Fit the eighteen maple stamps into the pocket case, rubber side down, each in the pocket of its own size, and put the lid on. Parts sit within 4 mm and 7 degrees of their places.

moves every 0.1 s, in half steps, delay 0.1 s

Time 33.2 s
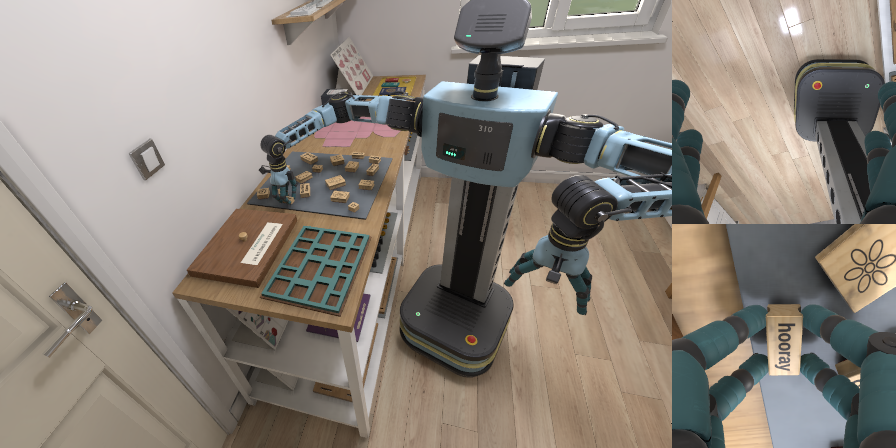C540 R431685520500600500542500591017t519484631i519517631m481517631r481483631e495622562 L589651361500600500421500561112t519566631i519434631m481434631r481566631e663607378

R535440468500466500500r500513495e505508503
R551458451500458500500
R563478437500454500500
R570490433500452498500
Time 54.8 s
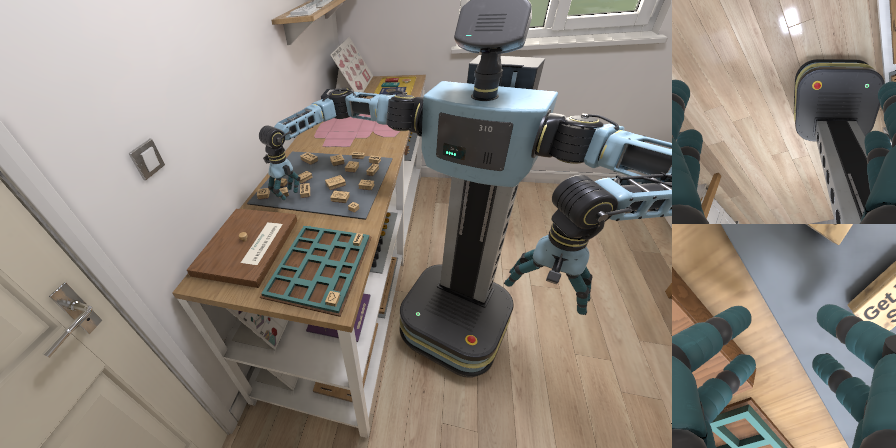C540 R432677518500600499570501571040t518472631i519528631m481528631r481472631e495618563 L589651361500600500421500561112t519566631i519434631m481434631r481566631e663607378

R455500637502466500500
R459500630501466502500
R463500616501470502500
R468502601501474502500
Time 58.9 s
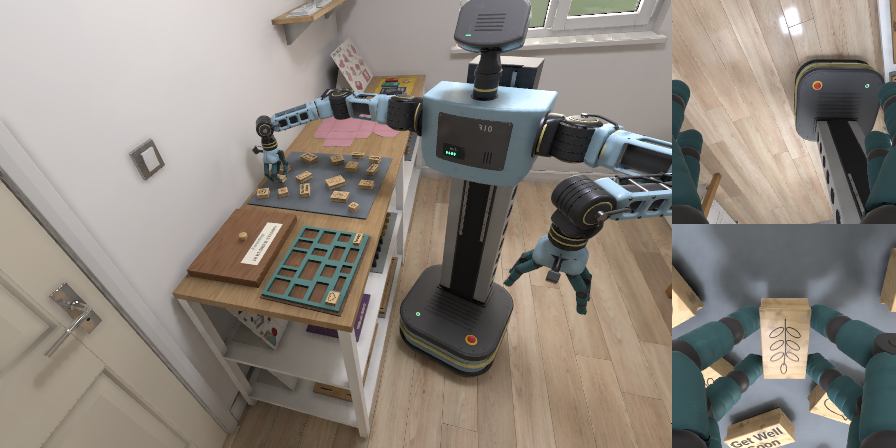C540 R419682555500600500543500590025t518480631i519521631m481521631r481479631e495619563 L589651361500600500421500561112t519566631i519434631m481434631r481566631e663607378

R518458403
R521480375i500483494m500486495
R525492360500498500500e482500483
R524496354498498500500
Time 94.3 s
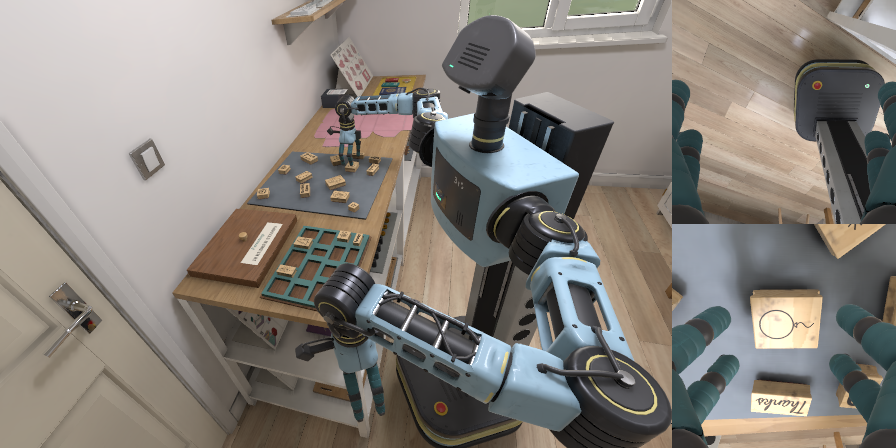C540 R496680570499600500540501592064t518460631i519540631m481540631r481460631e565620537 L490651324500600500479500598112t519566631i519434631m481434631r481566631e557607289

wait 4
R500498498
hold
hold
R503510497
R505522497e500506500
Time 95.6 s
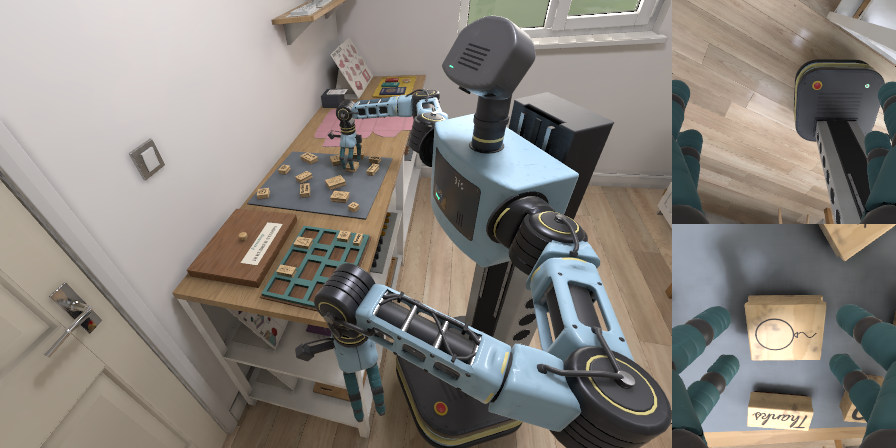C540 R496685570500600500540500592064t518460631i519540631m481540631r481460631e565621537 L490651324500600500479500598112t519566631i519434631m481434631r481566631e557607289

R502516499e496504501
hold
hold
hold
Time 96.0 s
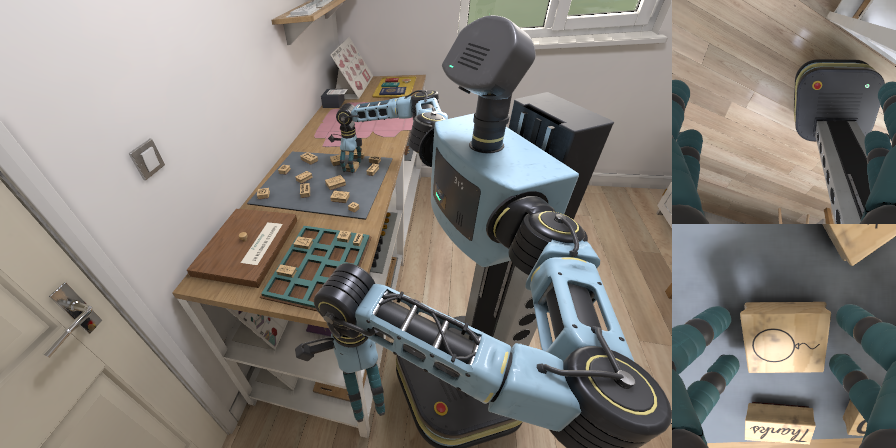C540 R496688570500600500540500592064t518460631i519540631m481540631r481460631e565621537 L490651324500600500479500598112t519566631i519434631m481434631r481566631e557607289

hold
R502500499t500505500i500495500m500495500r500505500
hold
Rt500505500i500495500m500495500r500505500
Rt500505500i500495500m500495500r500505500
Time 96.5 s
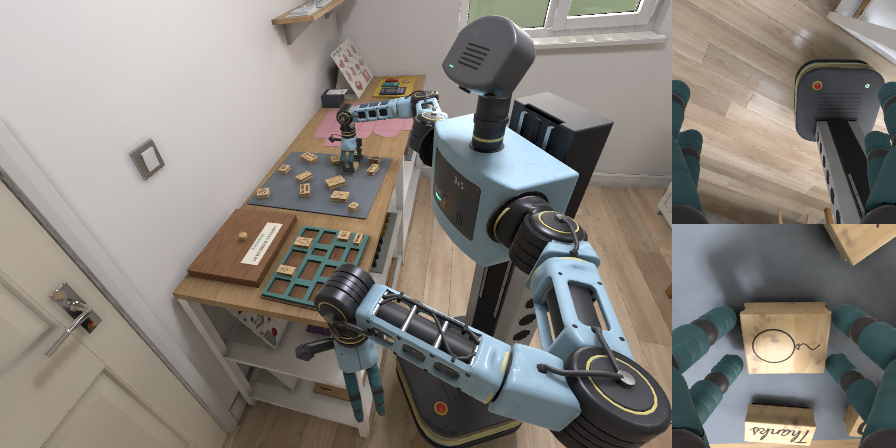C540 R496688570500600500540500592056t518464631i519536631m481536631r481464631e565621537 L490651324500600500479500598112t519566631i519434631m481434631r481566631e557607289

Rt500505500i500495500m500495500r500505500
R500496500t500505500i500495500m500495500r500505500
R500480500t500502500i500497500m500497500r500503500
R500460498500502500500t500505499i500491499m500491499r500508499
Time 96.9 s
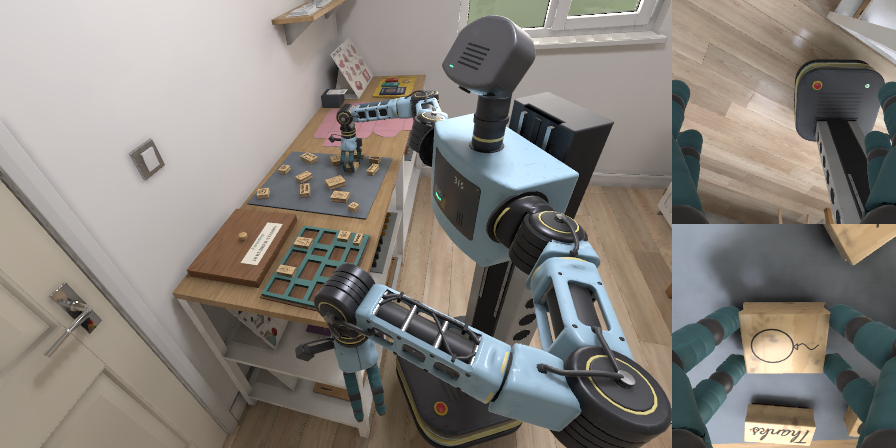C540 R496688570500600500540500592051t518467631i519534631m481534631r481467631e565621537 L490651324500600500479500598112t519566631i519434631m481434631r481566631e557607289

R497438487500510500500t500509498i500485497m500485497r500514497
R493428471500520500500t500510498i500483497m500484497r500516497
R478440441500532500500i500484497e504498499
R466462413500540500500e496502501
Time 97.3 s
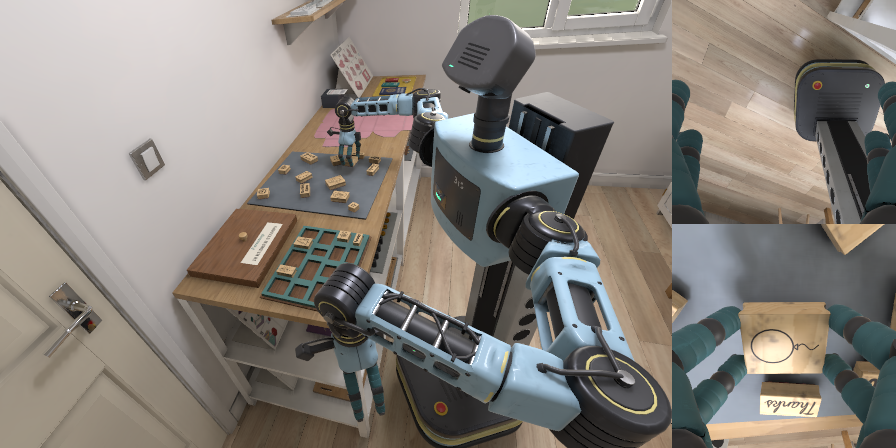C540 R495678567499600500548500588049t518468631i519533631m481533631r481468631e566620537 L490651324500600500479500598112t519566631i519434631m481434631r481566631e557607289

R457482390498546500500e485506502
R454492381498550500500
R453496377498550500500
R453498377498550500500
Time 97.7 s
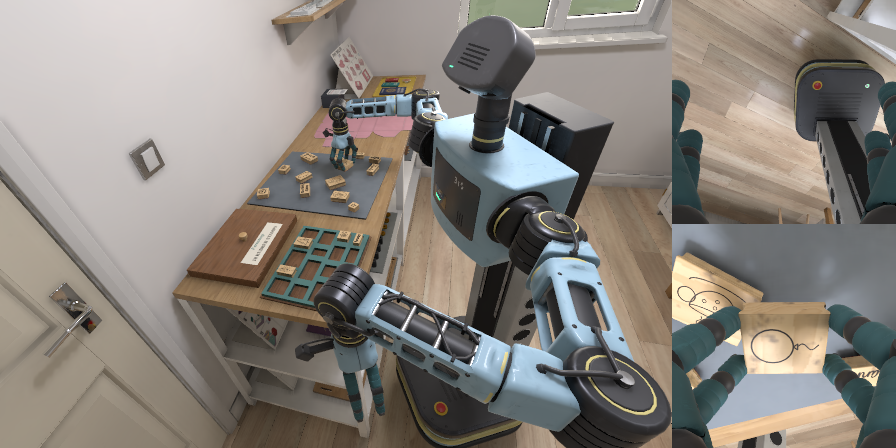C540 R487676549500600500569500572049t518468631i519533631m481533631r481468631e563620538 L490651324500600500479500598112t519566631i519434631m481434631r481566631e557607289

R451498376498550500500
R451498376498550500500e441494506
R451498376498550500500e435494504
R451500376500550500500e429492503
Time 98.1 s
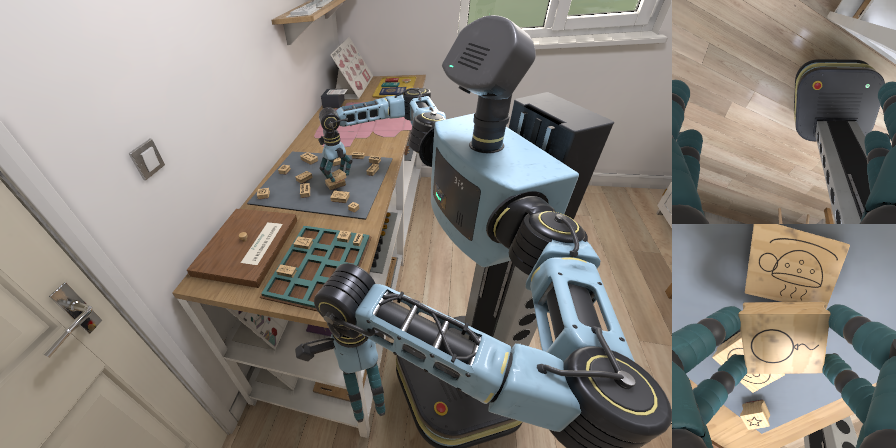C540 R479675529500600500586500550049t518468631i519533631m481533631r481468631e555619539 L490651324500600500479500598112t519566631i519434631m481434631r481566631e557607289

R451498376500550502500
R453500377500550502500
R453498377498550501500
R453498377498552500500
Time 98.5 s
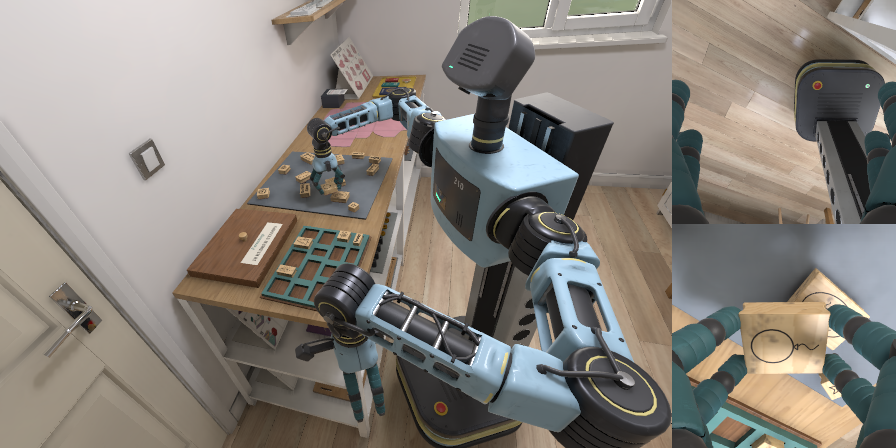C540 R471676510500600501597500524049t518468631i519533631m481533631r481468631e542616538 L490651324500600500479500598112t519566631i519434631m481434631r481566631e557607289

R451498376498550500500
R451498376498550501500
R451498376500550502500
R452498379500550502500e395476449
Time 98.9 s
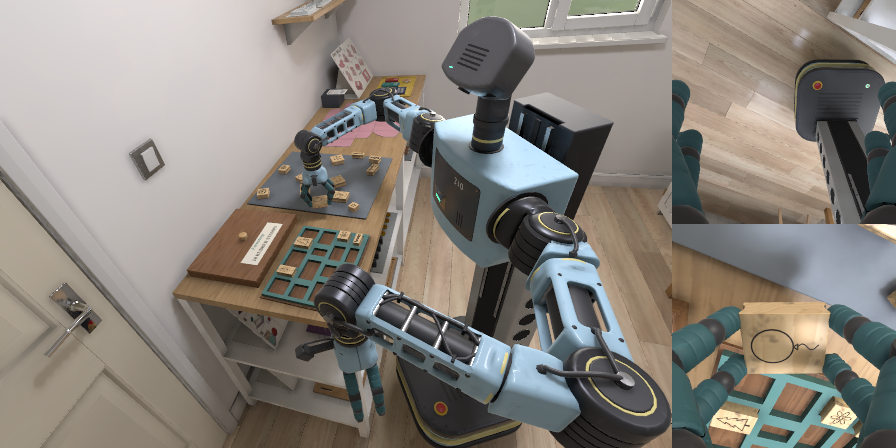C540 R463676490500600501600500497049t518468631i519533631m481533631r481468631e525613534 L490651324500600500480500598112t519566631i519434631m481434631r481566631e557607289

R455500384498548501500e402476447
R460504397498544501500
R469518420498536501500
R480532448500528502500
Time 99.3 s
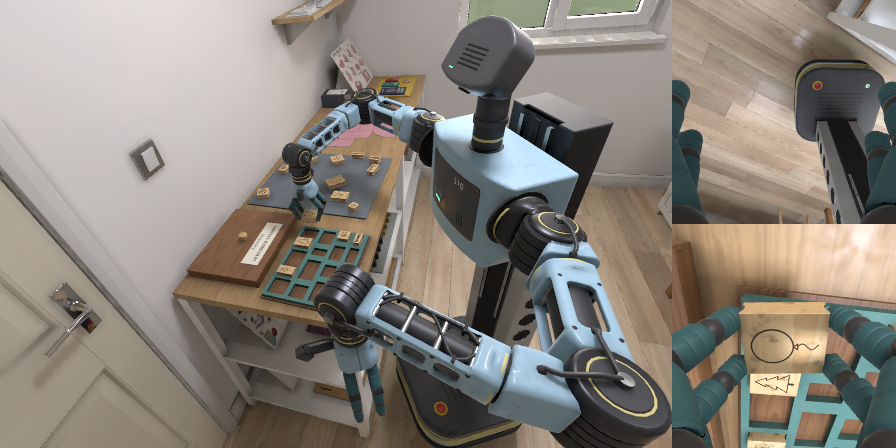C540 R457676475500600500597500474049t518468631i519533631m481533631r481468631e514610527 L490651324500600500479500598112t519566631i519434631m481434631r481566631e557607289

R488536472
R497530489
R500520498
hold
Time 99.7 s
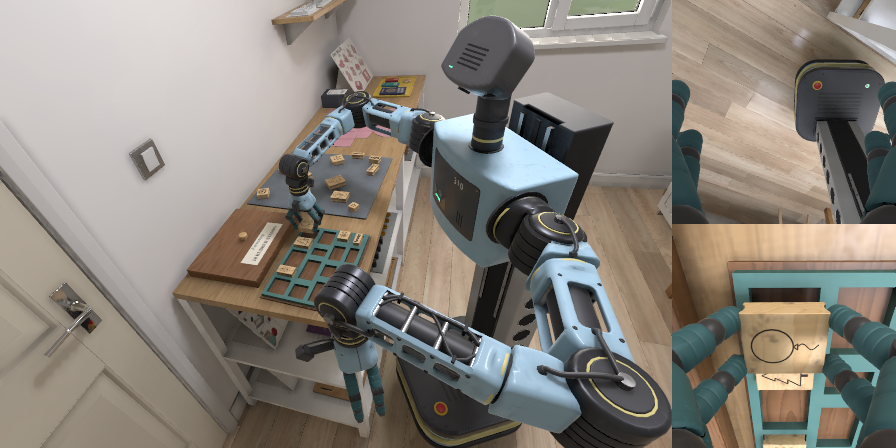C540 R454682469500600500594500465049t518468631i519533631m481533631r481468631e507611523 L490651324500600500480500598112t519566631i519434631m481434631r481566631e557607289

R502502500
hold
hold
R502506500500502500500
R502514500
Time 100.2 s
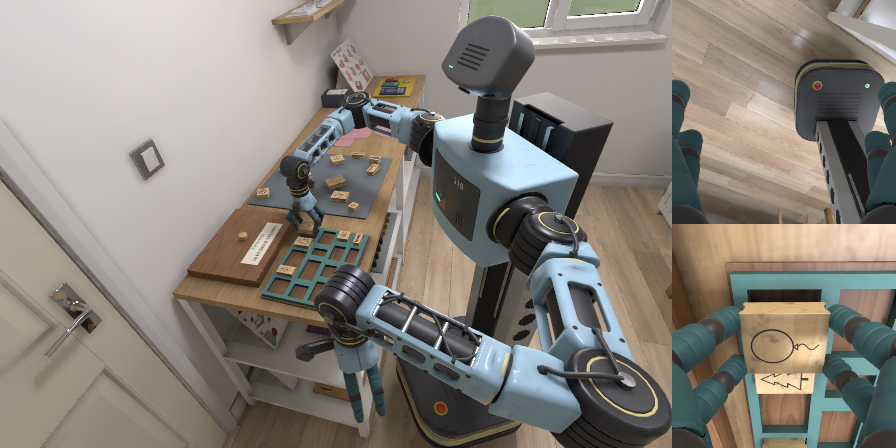C540 R454682469500600500594500465049t518468631i519533631m481533631r481468631e508611523 L490651324500600500479500598112t519566631i519434631m481434631r481566631e557607289

R502520500
R502522500
R502524500
R502522500
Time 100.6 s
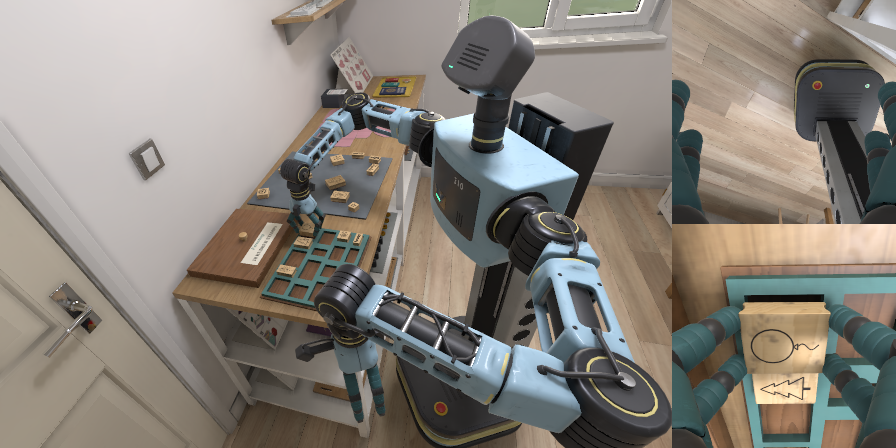C540 R454686469500600500593500464049t518468631i519533631m481533631r481468631e507612522 L490651324500600500479500598112t519566631i519434631m481434631r481566631e557607289

R502516500
hold
hold
hold
